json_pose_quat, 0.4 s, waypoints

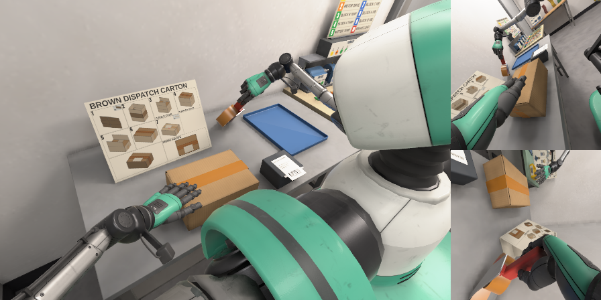R 658 -267 206, 58 20 -79, -31 95 0, 16, tips 14 30 124, 23 60 125, 7 62 125, -10 43 56, -22 42 51. L 325 204 131, 11 -19 -98, -42 88 -21, 30, tips 56 -104 74, 27 -143 97, 4 -154 102, -18 -145 97, -40 -123 85. Base. Camera 0 312 692, 59 -46 -66, -56 -83 7
{"right": {"position": [0.658, -0.267, 0.206], "rotation": [0.322, -0.150, 0.933, 0.054], "gripper": 0.016, "thumb": [0.014, 0.030, 0.124], "index": [0.023, 0.060, 0.125], "middle": [0.007, 0.062, 0.125], "ring": [-0.010, 0.043, 0.056], "little": [-0.022, 0.042, 0.051]}, "left": {"position": [0.325, 0.204, 0.131], "rotation": [0.032, -0.222, 0.969, -0.104], "gripper": 0.030, "thumb": [0.056, -0.104, 0.074], "index": [0.027, -0.143, 0.097], "middle": [0.004, -0.154, 0.102], "ring": [-0.018, -0.145, 0.097], "little": [-0.040, -0.123, 0.085]}, "base": [0.000, 0.000, 0.000]}

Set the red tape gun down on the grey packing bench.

{"right": {"position": [0.612, -0.284, 0.161], "rotation": [0.415, -0.143, 0.895, 0.072], "gripper": 0.001, "thumb": [0.018, 0.063, 0.109], "index": [0.020, 0.043, 0.118], "middle": [0.006, 0.048, 0.118], "ring": [-0.011, 0.042, 0.056], "little": [-0.022, 0.042, 0.050]}, "left": {"position": [0.324, 0.204, 0.132], "rotation": [0.033, -0.221, 0.969, -0.103], "gripper": 0.029, "index": [0.027, -0.143, 0.098], "middle": [0.004, -0.153, 0.102], "ring": [-0.018, -0.145, 0.096]}}
